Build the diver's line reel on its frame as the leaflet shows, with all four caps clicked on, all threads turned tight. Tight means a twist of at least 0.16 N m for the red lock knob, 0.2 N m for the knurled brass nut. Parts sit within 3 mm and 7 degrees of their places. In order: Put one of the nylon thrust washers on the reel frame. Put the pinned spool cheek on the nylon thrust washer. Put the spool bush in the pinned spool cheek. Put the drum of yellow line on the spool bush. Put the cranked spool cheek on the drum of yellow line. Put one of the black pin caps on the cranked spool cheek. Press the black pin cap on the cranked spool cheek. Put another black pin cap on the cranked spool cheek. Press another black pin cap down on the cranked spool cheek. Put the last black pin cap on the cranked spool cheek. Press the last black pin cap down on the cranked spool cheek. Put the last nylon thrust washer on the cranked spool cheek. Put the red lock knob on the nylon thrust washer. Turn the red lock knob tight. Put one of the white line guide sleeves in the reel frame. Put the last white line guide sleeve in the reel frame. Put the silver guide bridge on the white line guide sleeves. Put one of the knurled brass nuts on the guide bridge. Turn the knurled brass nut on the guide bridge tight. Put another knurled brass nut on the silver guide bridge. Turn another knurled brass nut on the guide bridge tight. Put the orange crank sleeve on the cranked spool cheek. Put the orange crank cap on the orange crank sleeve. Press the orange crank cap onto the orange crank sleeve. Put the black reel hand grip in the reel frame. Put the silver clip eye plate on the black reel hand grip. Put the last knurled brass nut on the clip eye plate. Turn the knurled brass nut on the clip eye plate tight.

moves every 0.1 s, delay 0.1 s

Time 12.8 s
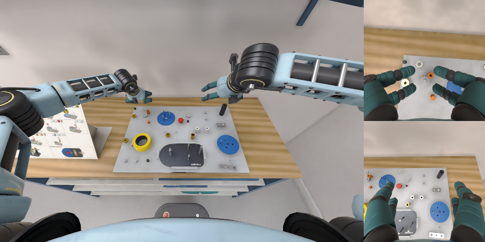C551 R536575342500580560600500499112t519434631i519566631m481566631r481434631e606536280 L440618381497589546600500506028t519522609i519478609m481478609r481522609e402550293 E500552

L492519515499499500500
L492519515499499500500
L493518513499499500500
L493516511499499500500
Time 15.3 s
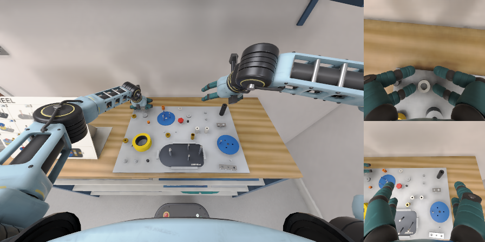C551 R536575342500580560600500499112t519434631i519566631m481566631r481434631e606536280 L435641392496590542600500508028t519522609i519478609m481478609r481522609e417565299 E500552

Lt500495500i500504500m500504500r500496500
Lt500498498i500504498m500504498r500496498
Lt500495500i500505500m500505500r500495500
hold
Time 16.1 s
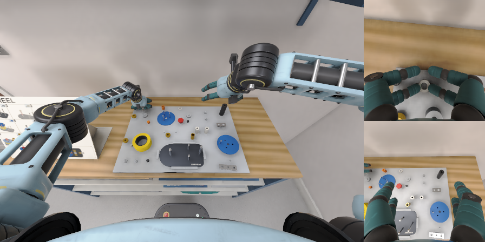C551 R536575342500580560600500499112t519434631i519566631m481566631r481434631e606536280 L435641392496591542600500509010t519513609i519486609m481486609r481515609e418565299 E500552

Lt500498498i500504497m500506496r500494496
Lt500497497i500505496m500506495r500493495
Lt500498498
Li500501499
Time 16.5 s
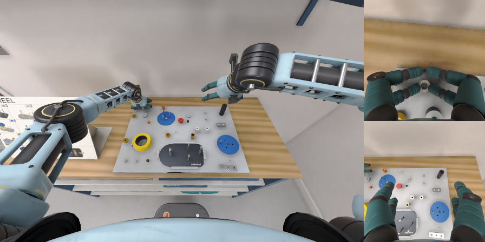C551 R536575342500580560600500499112t519434631i519566631m481566631r481434631e606536280 L435641392496591542600500509001t519509606i519492605m481485609r481515609e418565299 E500552

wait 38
L500501498
hold
L500494498
L500486498r500494496
L499478499m500507496
L499476498
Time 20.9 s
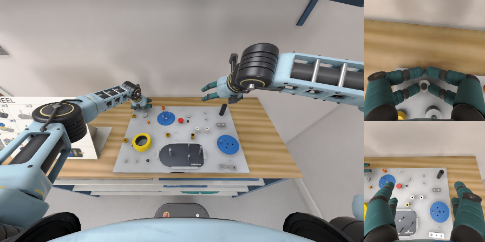C551 R536575342500580560600500499112t519434631i519566631m481566631r481434631e606536280 L435639392496591542600500509002t519509606i519491605m481485609r481514609e417564299 E500552

L500482499
L500491498
hold
hold
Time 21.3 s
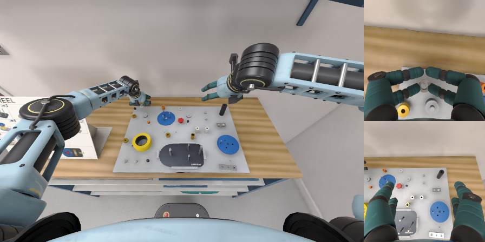C551 R536575342500580560600500499112t519434631i519566631m481566631r481434631e606536280 L435633392496590542600500509002t519509606i519491605m481485609r481514609e415561299 E500552

hold
L506497489
L514494477
L524491461
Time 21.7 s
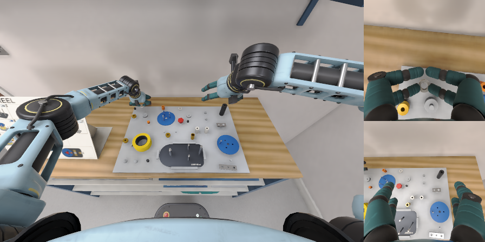C551 R536575342500580560600500499112t519434631i519566631m481566631r481434631e606536280 L436633390496590542600500509002t519509606i519491605m481485609r481514609e414560298 E500552

L531489449
L538488438e476480489
L541487434
L543487432
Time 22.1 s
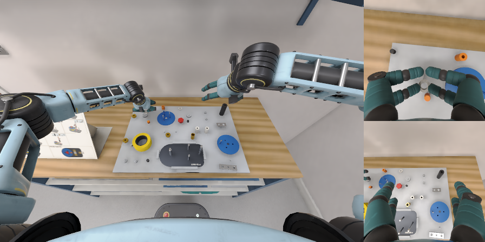C551 R536574342500580560600500499112t519434631i519566631m481566631r481434631e606535280 L448628373496590544600500509002t519509606i519491605m481485609r481514609e404553294 E500551

L543486432498501500500
L543486432
L543486432
L543486432
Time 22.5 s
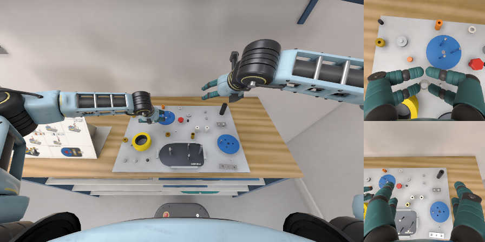C551 R536574342500580560600500499112t519434631i519566631m481566631r481434631e606535280 L464622346497590543600500508002t519509606i519491605m481485609r481514609e400547292 E500552

L542487432
L540489435
L537492440
L529500454
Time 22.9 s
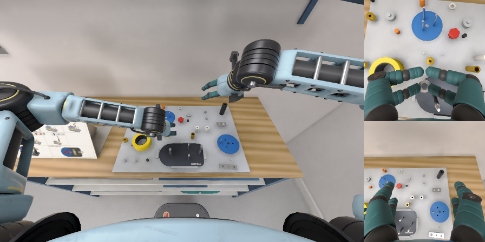C551 R536574342500580560600500499112t519434631i519566631m481566631r481434631e606535280 L477618326497590543600500508002t519509606i519491605m481486609r481514609e405547295 E500552

L520505468
L511506483
L504503492
hold
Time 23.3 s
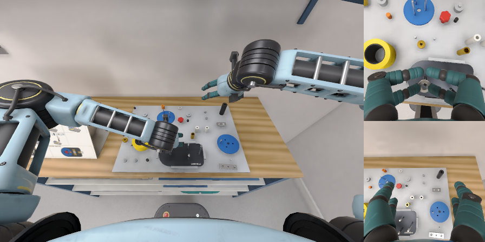C551 R535574343500580560600500499112t519434631i519566631m481566631r481434631e606535280 L484619315496591542600500508002t519509606i519491605m481486609r481514609e413548299 E500552

hold
L499500499500500499500
hold
hold
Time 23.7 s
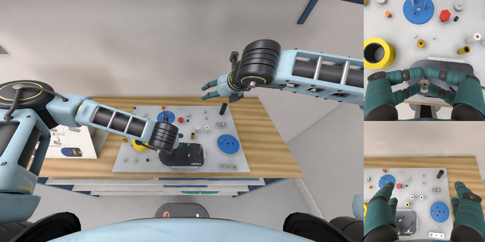C551 R536574342500580560600500499112t519434631i519566631m481566631r481434631e606535280 L484620315497591542600500508002t519509606i519491605m481486609r481514609e412549299 E500552

hold
L500500500
L501502500499500500500
L501504500
L500505499
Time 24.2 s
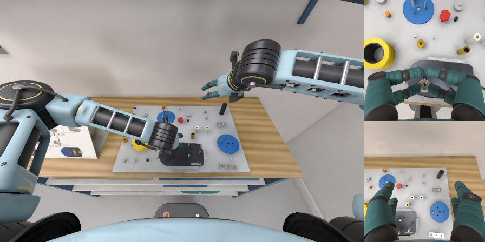C551 R536574343500580560600500499112t519434631i519566631m481566631r481434631e606535280 L484620315497591542600500508002t519509606i519491605m481486609r481514609e412549299 E500552

L499506499
L499506499
L500506499
L500506499
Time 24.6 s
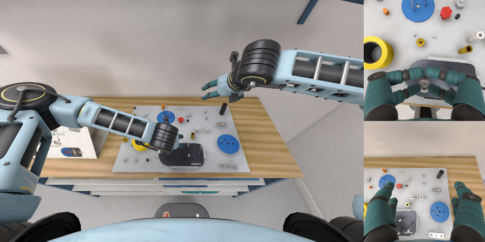C551 R536574342500580560600500499112t519434631i519566631m481566631r481434631e606535280 L484622315497591541600500508002t519509606i519491605m481486609r481514609e413550299 E500552

L500506499
L499506499
L499506499
L499506499
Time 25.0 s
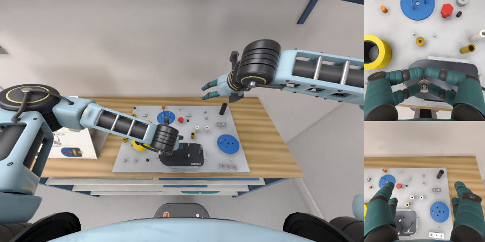C551 R536574342500580560600500499112t519434631i519566631m481566631r481434631e606535280 L484625315497591541600500508002t519509606i519491605m481486609r481514609e413551299 E500552

L500506499
L500507499
L499506499
L499506499
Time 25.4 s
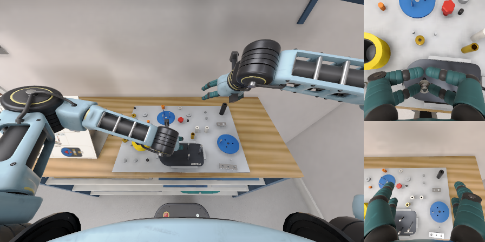C551 R536574343500580560600500499112t519434631i519566631m481566631r481434631e606535280 L484627315497591541600500508002t519509606i519491605m481486609r481514609e413552299 E500552

L499506499
L500507499
L500506499
L500506499
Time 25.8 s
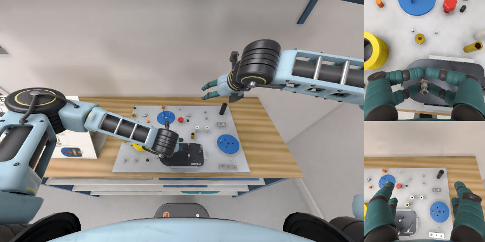C551 R536574343500580560600500499112t519434631i519566631m481566631r481434631e606535280 L484629315497591541600500508002t519509606i519491605m481486609r481514609e414554299 E500552

L499506499
L499506499
L499506499
L499506499
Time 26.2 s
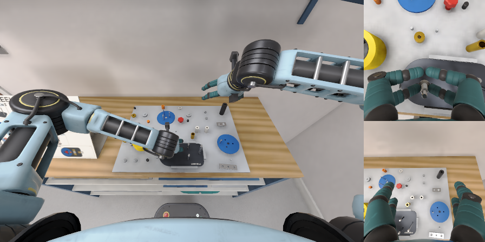C551 R536574343500580560600500499112t519434631i519566631m481566631r481434631e606535280 L484631315497591541600500508002t519509606i519491605m481486609r481514609e414555300 E500552

L500506499
L500506499
L500506499
L499506499
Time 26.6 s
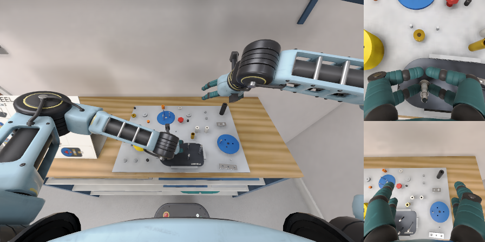C551 R536574343500580560600500499112t519434631i519566631m481566631r481434631e606535280 L484634315497591541600500508002t519509606i519491605m481486609r481514609e415557300 E500552

L499506499
L499506499
L500507499
L500506499
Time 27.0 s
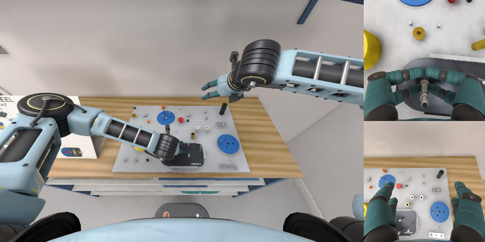C551 R536574343500580560600500499112t519434631i519566631m481566631r481434631e606535280 L484636315497591541600500508002t519509606i519491605m481486609r481514609e415558300 E500552

L500504499
hold
hold
hold
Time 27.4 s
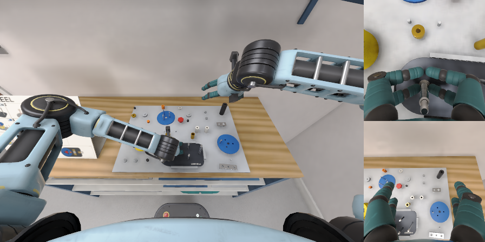C551 R536574342500580560600500499112t519434631i519566631m481566631r481434631e606535280 L484638315497591541600500508002t519509606i519491605m481486609r481514609e415559300 E500552

hold
L499500499
hold
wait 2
L499500500t500501501i500499501m500505497r500495497
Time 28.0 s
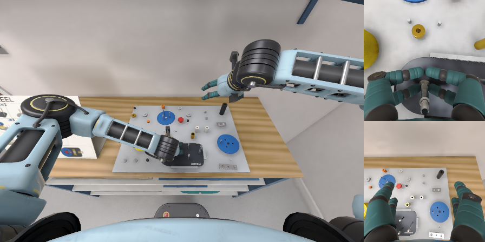C551 R536574343500580560600500499112t519434631i519566631m481566631r481434631e606535280 L484638315497591541600500508002t519509606i519491605m481486609r481514609e415559300 E500552

Lt500504501i500496502m500501498r500498498
Lt500508502i500492503m500497500r500503500
Lt500508502i500491503m500496500r500504500
Lm500495501r500504501
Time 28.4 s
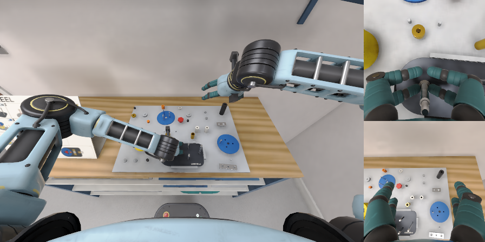C551 R536574343500580560600500499112t519434631i519566631m481566631r481434631e606535280 L484638315497591541600500508009t519513607i519488607m481486608r481515608e415559300 E500552

Lm500497501
L500493498
L500482498
L500466499
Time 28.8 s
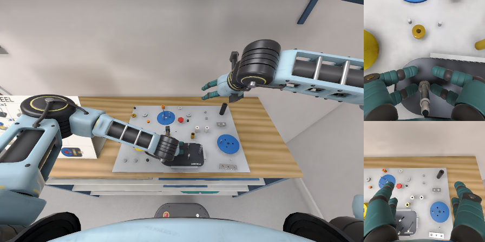C551 R536574342500580560600500499112t519434631i519566631m481566631r481434631e606535280 L484638315497591541600500508020t519518609i519482609m481481609r481518609e415558299 E500552

L500452500
Re499501501 L499449500e493471498
L499456499
L499470499
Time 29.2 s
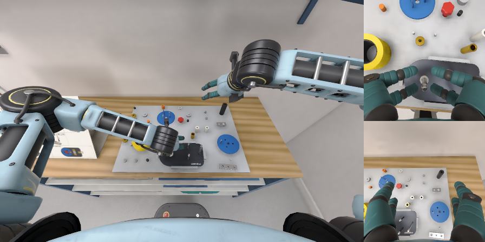C551 R536574342500580560600500499112t519434631i519566631m481566631r481434631e606535280 L484621315498591541600499508020t519518609i519482609m481481609r481518609e412548299 E500552

hold
hold
L500499499
hold
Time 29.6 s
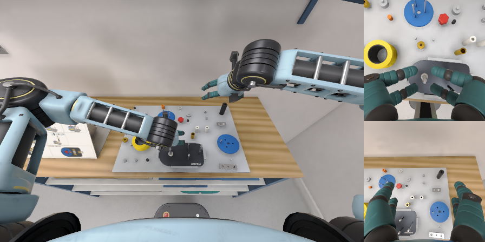C551 R536574343500580560600500499112t519434631i519566631m481566631r481434631e606535280 L484616315497591541600500508020t519518609i519482609m481481609r481518609e412547298 E500552

hold
Lt500502503i500498503m500498503r500502503
Lt500512513i500488513m500489513r500512513
Lt500527521i500471521m500471521r500529521
Lt500537519i500460519m500460519r500540519
Lt500535509i500464510m500464510r500535510
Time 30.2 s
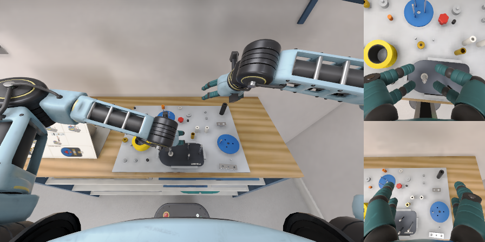C551 R536574342500580560600500499112t519434631i519566631m481566631r481434631e606535280 L484616315497591541600500508043t519531622i519471621m481471621r481529621e412546299 E500552

Li500479503m500478502
Lt500510499i500489500m500489499r500511499
hold
hold
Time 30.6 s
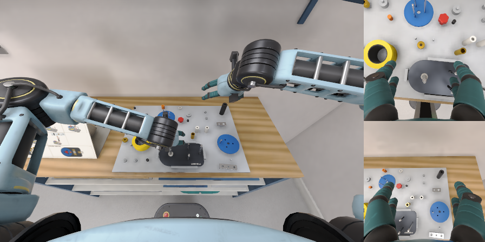C551 R536574342500580560600500499112t519434631i519566631m481566631r481434631e606535280 L484616315497591541600500508112t519565631i519437631m481436631r481563631e412546299 E500552

L498500504499500500500t500488500i500512500m500513500r500488500
L497500509498500500500i500512500m500513500
L496501514497501500500t500489500m500512500r500488500
L495501515497501499500t500489500i500510499m500511500r500489500
